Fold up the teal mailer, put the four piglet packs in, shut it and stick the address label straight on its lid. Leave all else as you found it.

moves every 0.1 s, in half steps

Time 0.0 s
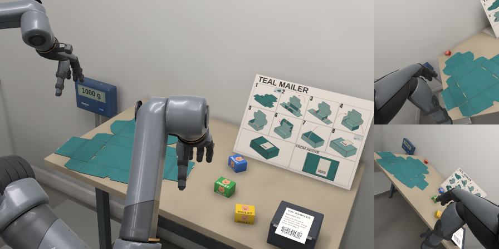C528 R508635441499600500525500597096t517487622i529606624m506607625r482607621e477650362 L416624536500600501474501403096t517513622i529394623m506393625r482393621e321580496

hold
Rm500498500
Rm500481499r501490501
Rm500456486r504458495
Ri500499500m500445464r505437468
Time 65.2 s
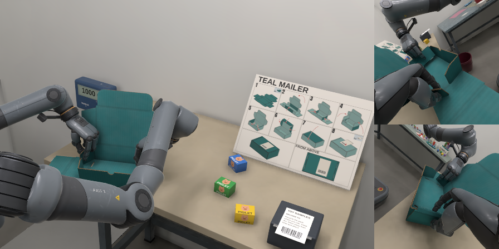C528 R476688522495600502409495542007t515532622i525566624m506545564r486543557e476653431 L424690539503600494406505534000t514462622i524452624m506455563r486457556e329659505

R499508503501500502500t503518494i499483494
R498506505502500506500t501500500i500499500
R498504507502498506500t500499500i500501500
R498502507503498508500t500499500i500502500
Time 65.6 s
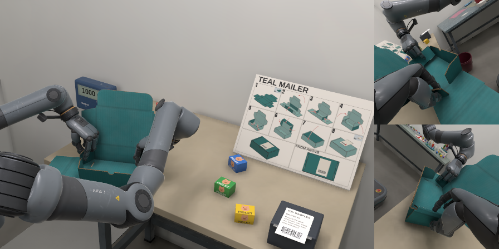C528 R476688522492600503409492541011t515528623i525567624m506545564r486543557e475653431 L424690539503600494406505534000t514462622i524452624m506455563r486457556e329659505

R500498506506500511500t500500499i500502500
R502496506507500514500t500500499i500503500
R503496503509500520500t501493500i501507501m500499504r500499504
R504496501512500528500t502492501i501508501m500499507r500499505
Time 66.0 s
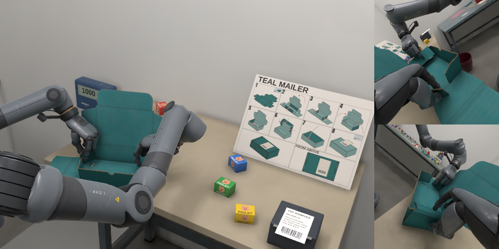C528 R475687523479597509411477540020t515523623i526574625m506544566r487542559e475654431 L424690539503600494406505534000t514462622i524452624m506455563r486457556e329659505

R504496499513500529500t502493501i501507501m500499507r500499505
R506496498513500529500t501498500i500505500m500500506r500499505
R506498500512500528500m500500504r500499504
R504500501511500524500t500508499i499493499r500499503
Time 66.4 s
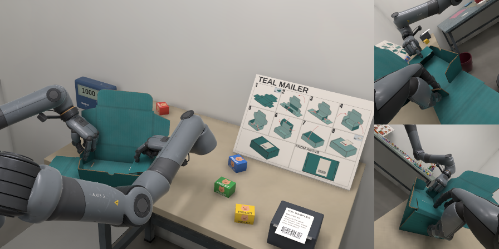C528 R476685523459589518419455537027t517518623i527580625m506543574r487541565e475654431 L424690539503600494406505534000t514462622i524452624m506455563r486457556e329659505

R501506502t500509499i499491499m500500499r500499500
R499514503500500500500r500500499
R499518503496500495500t501507499
R499520503495500493500m500500499r500500499
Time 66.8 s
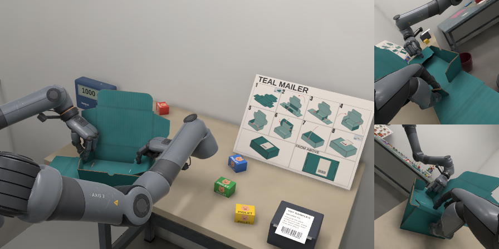C528 R476686522457588519420453536020t516523623i526575624m506544572r487541564e474654432 L424690539503600494406505534000t514462622i524452624m506455563r486457556e329659505

R497524503495500493500t501504500i500496500m500500499r500500499
R497526503495500493500i500495500
R497530503495500493500t501502500m500500499r500500499
R497536503495500493500t501503500m500500499
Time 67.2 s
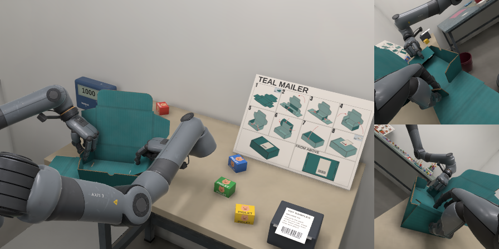C528 R475687523461590518418457537020t516524623i526577625m506544571r487541563e474654432 L424690539503600494406505534000t513462622i524452624m506455563r486457556e329659505

Rm500500499r500500499
L500516500
R499534503r500501499 Lt511465481i498533477
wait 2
R497528497495504498500
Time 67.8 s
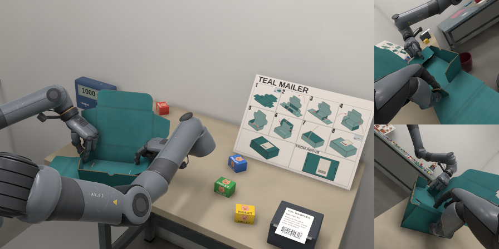C528 R475688523462591518417458536021t516523623i526577625m506544569r487541562e474654432 L424690539503600494406505535000t514462622i524452624m506455563r486457556e329659505

R494524494495506498500
R489524487495508498500
R484522478495512498500
R479522471495516498500
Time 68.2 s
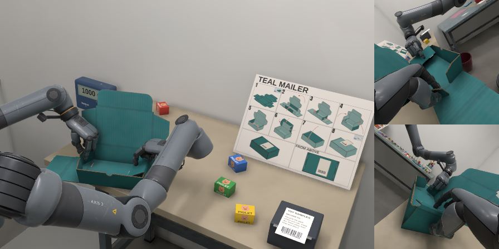C528 R474688520464591520419459542022t515522623i526577625m506544569r487541562e474660426 L424690539503600494406505535000t514462622i524452624m506455563r486457556e329659505

R477522472497518499500
R475522473497518499500
R473522473496518499500
R473522473496518501500m500500501r500500499
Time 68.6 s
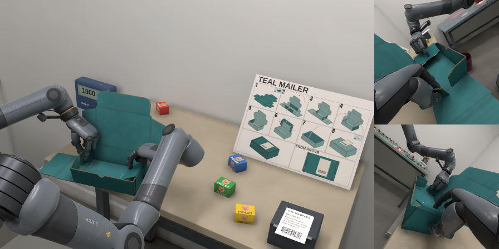C528 R470687514467591525426459553022t514522623i526577625m506544569r487541562e471668413 L424690539503600493406505535000t514462622i524452624m506455563r486457556e329659505

R472522476496516501500
R470522477496516499500
R471520479497516499500
R476520485498512501500m500500501
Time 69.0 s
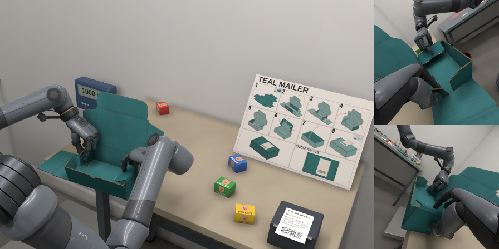C528 R466687510471591528432459561022t514522623i526577625m506544568r487541561e467674403 L424690539503600494406505535000t514462622i524452624m506455563r486457556e329659505

R482522492496508501500
R488522496
Rt503506499
R492520501
hold
Lt507473488i498526484
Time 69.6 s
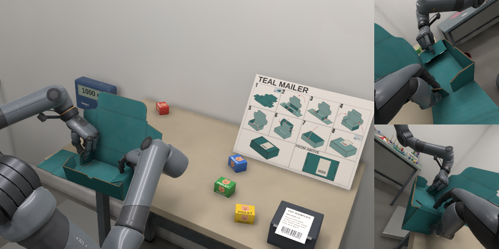C528 R464687508472591530436459565023t514521623i526577625m506544568r487541561e465675400 L424690539503600494406505535000t514462622i524452624m506455563r486457556e329659505

R494520500m500500501 L500516500t502490497i499509496
L500514500t500501500i500499500
Lt500501500i500499500
L498510501t500502500i500499500
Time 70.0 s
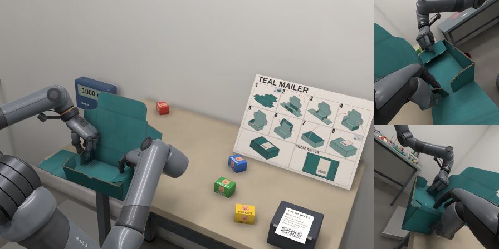C528 R464688508472591530436459565023t514521623i526577625m506544568r487541561e465675400 L425690538503600493406505535000t513465623i524450624m506455562r486457556e329659505

L497494499500498500500t501502500i500498500
L494474496501494497500t502505500i501492500m500500502r500501502
R494520500 L490446491507488495500t502512500i501485500m500501506r500501505
L489430487508482493500t502515501i502481501r500502506
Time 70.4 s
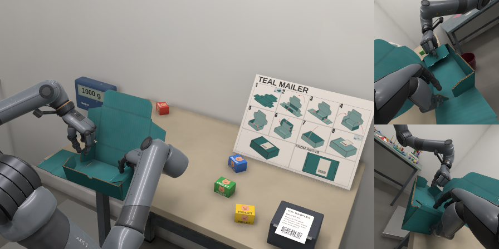C528 R464688508472591530436459565023t514521623i526577625m506544568r487541561e465675400 L423681536506600497405507529009t515473623i525439624m506456567r487459559e325659505

L491440486505466496500t501517501i502480501m500500506r500502506
L493462492502450499500t501517500i502481500m500500506r500501505
L496484495498440501500t501518500i502482500m500500505r500500504
L497496499494436502500t501518500i502483500m500501504
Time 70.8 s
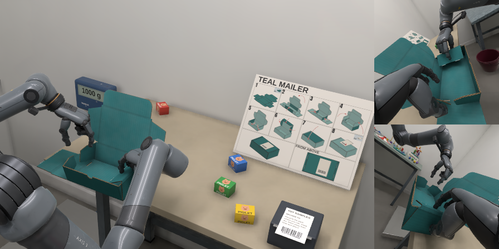C528 R464688508472591530436459565023t514521623i526577625m506544568r487541561e465675400 L422674534508600501401508491043t517495624i527414625m506456573r487460566e319662501

L497502499492434503500t500515500i501486500
L497504499492432503500t500507500m500500501e509528473
L497504499492432503500
L497502499492434503500
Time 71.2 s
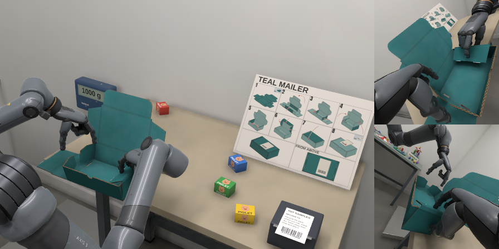C528 R464688508472591530436459565023t514521623i526577625m506544568r487541561e465675400 L421674534507600498414505449059t517505624i528404625m506456575r487460566e320667496

L498502501493434505500
L496502501493432505500
L498502501493432505500
Rr500500501 L497502499493438505500
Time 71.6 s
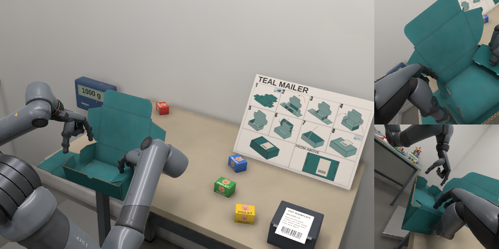C528 R464688508472591530436459565023t514521623i526577625m506544568r487541561e465675400 L420674533506600495455499411058t517505624i528404625m506456575r487460566e328671493

L500502500495462504500
L501502502
L499502504500498500500
L499502503
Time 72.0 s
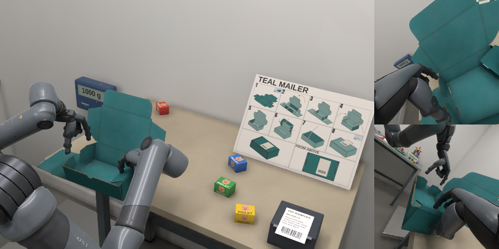C528 R464688508472591530436459565023t514521623i526577625m506544568r487541562e465675400 L420674533506600495466497406058t517505624i528404625m506456575r487460566e332671493

L501502502
hold
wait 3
L498502501
hold
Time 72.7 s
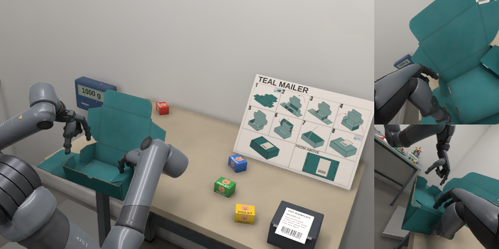C528 R464688508472591530436459565023t514521623i526577625m506544568r487541562e465675400 L420674533506600495466497406058t517505624i528404625m506456575r487460566e332671492

hold
hold
L499506503502502499500t500504500i500495500
L499510503504502499500
L499512503503500497500
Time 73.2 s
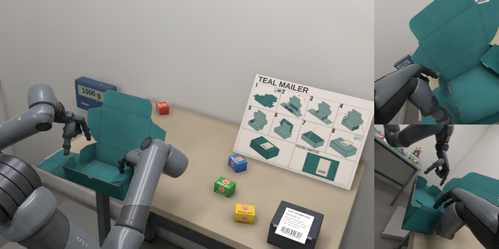C528 R464688508472591530436459565023t514521623i526577625m506544568r487541562e465675400 L419675533507600496465499406063t517507623i528400625m506456575r487460566e331672492

L498512501503500497500
L498512501504502499500
L499512503504502499500
L499514504
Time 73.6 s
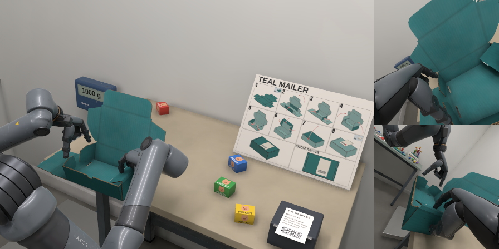C528 R464688508472591530436459565023t514521623i526577625m506544568r487541562e465675400 L419677532508600499464502407065t517509623i529399625m506456575r487460566e328673491

L499516503
L501516502
L501514502t500495501i500502500
L501510502t500490501i499508500
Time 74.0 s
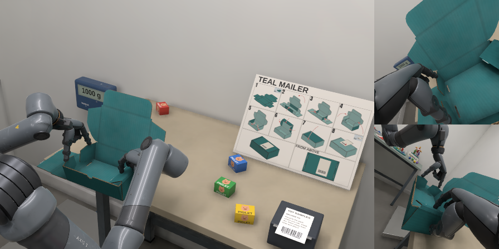C528 R464688508472591530436459565023t514521623i526577625m506544568r487541562e465675400 L419680533509600499464503407064t517508623i529399625m506456575r487460566e327673490

L501508502500498500500t500486501i499511500
L501510504t500487500i499511499
L501512504t500487500i499511500
L501514504498498501500t501490501
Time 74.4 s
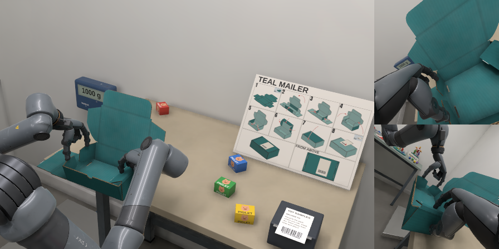C528 R464688508472591530436459565023t514521623i526577625m506544568r487541562e465675400 L419680532509600500465503406053t516503623i528409625m506456575r487460566e327673489

L502516506t502472499i498523498m500500497r500500498
L504518505t503456494i497535492r500500497
Lt503452492i497533490m500500497r500500497
L504524505503498501500t502502500i502482502m500500502r500500502
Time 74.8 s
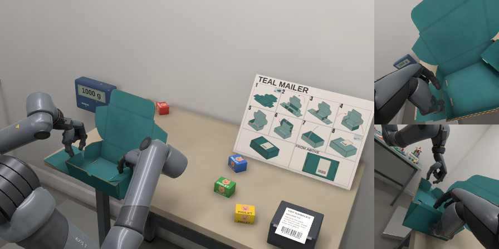C528 R463688508472591530436459565022t515522623i526577625m506544567r487541562e465675400 L419680532509600498466501406002t516470621i524446618m506456572r487460564e328674489

L505522507t501524503
Rt501504500 L506522504502498499500t501533504
Lt498530501
L498526501501498502500t496525499
